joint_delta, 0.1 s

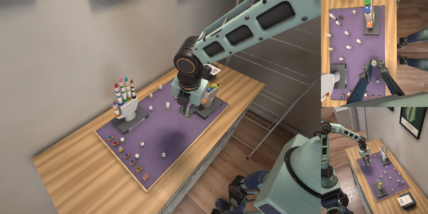R joints -51 20 -38 121 -2 43 92, 424 63 184, 6 -22 -97, -97 -25 0, 17. Torso joints 441. Base. Camera 219 416 658, 47 -47 -75, -71 -71 0

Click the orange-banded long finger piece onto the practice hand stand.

R556501477508506492477483 B500500500
